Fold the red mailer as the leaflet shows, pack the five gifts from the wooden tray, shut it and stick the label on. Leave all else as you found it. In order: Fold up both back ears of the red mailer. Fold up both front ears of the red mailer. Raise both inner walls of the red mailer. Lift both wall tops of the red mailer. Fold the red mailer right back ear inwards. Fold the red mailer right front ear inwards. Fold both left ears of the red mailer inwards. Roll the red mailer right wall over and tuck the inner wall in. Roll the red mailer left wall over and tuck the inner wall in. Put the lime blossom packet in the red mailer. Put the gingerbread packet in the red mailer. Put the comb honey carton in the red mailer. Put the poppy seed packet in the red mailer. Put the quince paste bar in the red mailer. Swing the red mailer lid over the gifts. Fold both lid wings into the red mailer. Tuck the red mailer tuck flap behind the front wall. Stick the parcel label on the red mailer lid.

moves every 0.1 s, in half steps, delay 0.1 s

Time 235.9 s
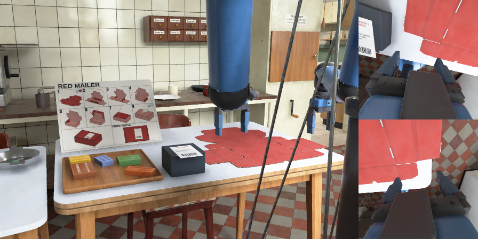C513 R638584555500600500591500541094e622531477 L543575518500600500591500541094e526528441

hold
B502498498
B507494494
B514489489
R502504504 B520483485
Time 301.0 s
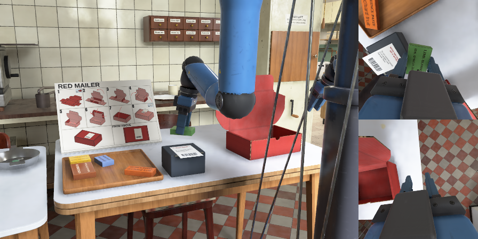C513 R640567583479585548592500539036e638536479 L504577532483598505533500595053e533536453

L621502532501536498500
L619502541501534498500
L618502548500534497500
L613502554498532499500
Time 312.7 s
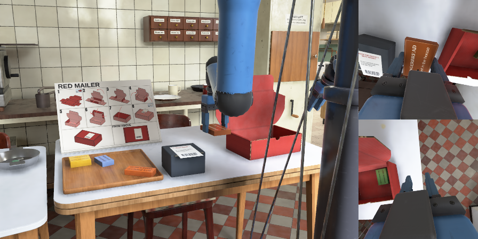C513 R640567583479585548592500539036e638536479 L535578539499600500592501538069e533535461

L613500556
L611500558
L603504556
L579510543
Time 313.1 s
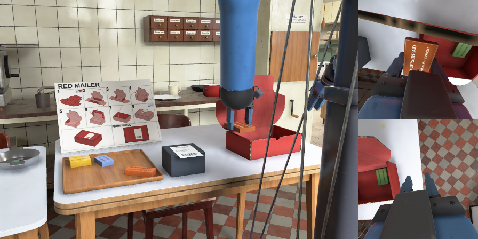C513 R640567583479585548592500539036e638536479 L556578549499600500592501539069e539533475

L553516528
L528510514
L509502502
hold
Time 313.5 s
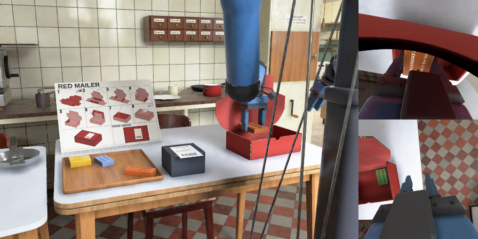C513 R640567583479585548592500539036e638536479 L572581557500600500592500539069e544530483

hold
L500532500
L502566501
L500582500
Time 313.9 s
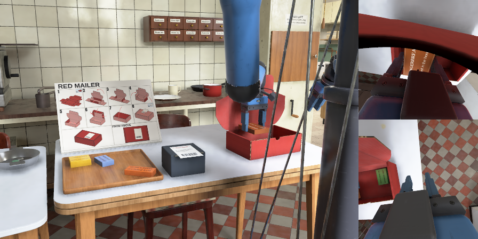C513 R640567583479585548592500540036e638536479 L572584557500600500592500539069e544530482

L500582500500500500500
L500562500
L500532500
L500512500
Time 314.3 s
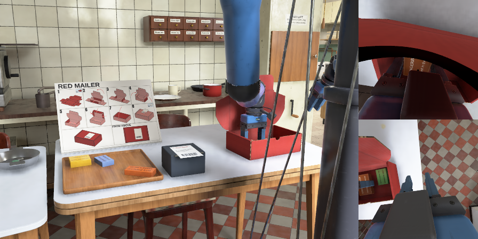C513 R640567583479585548592500539036e638536479 L572600557500600499592501539069e544530484

hold
hold
hold
L498500499500500500513
hold
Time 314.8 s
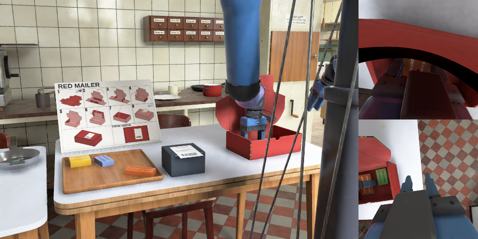C513 R640567583479585548592500540036e638536479 L572603558500600500592500539069e544530484

hold
hold
hold
hold
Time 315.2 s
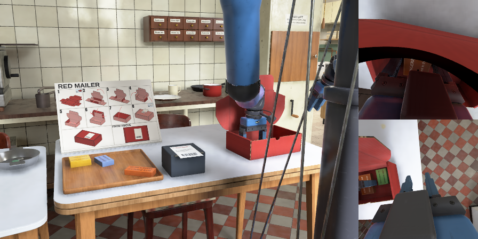C513 R640567583479585548592500540036e638536479 L572603557500600500592500539082e544530484

L500480500
L500444500
L498414499500498500500
L494396495
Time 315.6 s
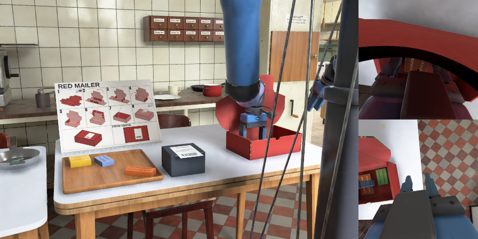C513 R640567583479585548592500540036e638536479 L572599558500600500592500539082e544530483

L468412482506490505500
L427454462514478512500
L399488446518470516500
L390498441521468516500
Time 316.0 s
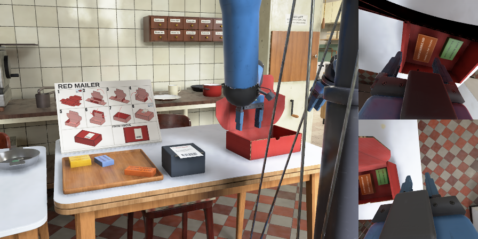C513 R640567583479585548592500540036e638536479 L564580553496600506588501547082e540533475

L387502444519468514500
L386502448517468515500
L385502455514468515500
L383502461511468512500
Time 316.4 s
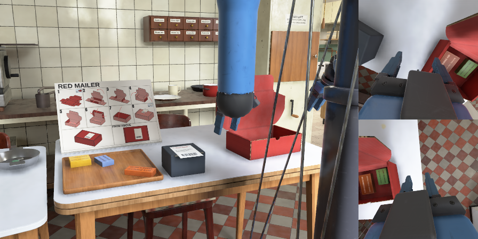C513 R640567583479585548592500540036e638536479 L539580541483597517574501567082e533536454

L380500467508468509500
L378500472505468507500
L377500477505468504500
L375500481502470504500
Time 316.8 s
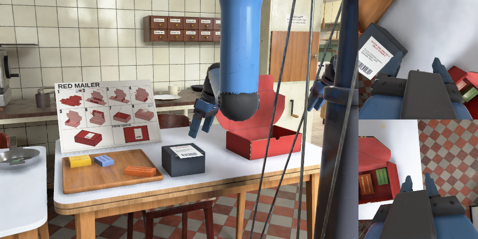C513 R640567583479585548592500540036e638536479 L513580534473595518556500583082e534535445

L377500485500470503500
L377500485499470502500
L377500485499470502500
L377500485500470503500
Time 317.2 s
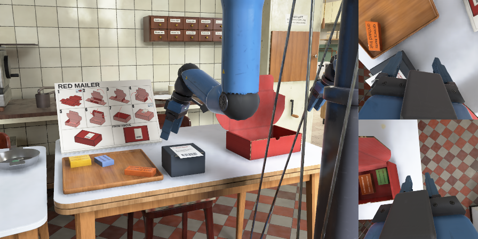C513 R640567583479585548592500540036e638536479 L486580531469594512535500594082e534536451

L377500485500470503500
L377500485499470502500
L377500485499470502500
L377504485499470502500
